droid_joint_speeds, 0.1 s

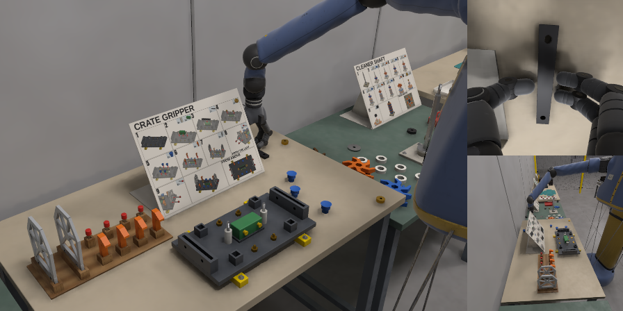R joints 84 39 -122 71 -54 7 -129, 857 -429 5, 1 1 -100, -27 -96 -1, 30, tips 0 -27 158, 15 25 160, -15 25 160. Torso joints 919. Base. Camera 36 977 919, 47 -73 -50, -84 -55 1

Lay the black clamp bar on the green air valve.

[0.00, 0.00, 0.00, 0.00, 0.00, 0.00, 0.00, 0.79, 0.000, 0.000, 0.000, 0.000, 0.000, 0.000, 0.000, 0.000, 0.000, 0.000, 0.000, 0.000, 0.00]
